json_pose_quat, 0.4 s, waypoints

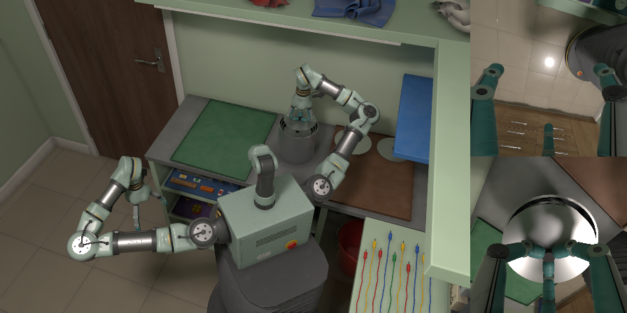R 430 -373 201, 1 -1 -100, -82 58 -1, 12, tips 0 -14 131, 13 7 131, -11 6 131. L 294 369 142, 0 0 -100, 0 -100 0, 142, tips 0 82 147, 71 -41 147, -71 -41 147. Base. Camera -635 352 1351, 63 -25 -74, -39 -92 -3
{"right": {"position": [0.430, -0.373, 0.201], "rotation": [0.002, -0.460, 0.888, -0.004], "gripper": 0.012, "thumb": [0.000, -0.014, 0.131], "index": [0.013, 0.007, 0.131], "middle": [-0.011, 0.006, 0.131]}, "left": {"position": [0.294, 0.369, 0.142], "rotation": [0.000, 1.000, 0.001, -0.001], "gripper": 0.142, "thumb": [0.000, 0.082, 0.147], "index": [0.071, -0.041, 0.147], "middle": [-0.071, -0.041, 0.147]}, "base": [0.000, 0.000, 0.000]}

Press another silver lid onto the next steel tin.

{"right": {"position": [0.428, -0.368, 0.198], "rotation": [0.003, -0.460, 0.888, 0.000], "gripper": 0.000, "thumb": [0.000, -0.002, 0.123], "index": [-0.004, -0.004, 0.116], "middle": [0.005, -0.003, 0.117]}}
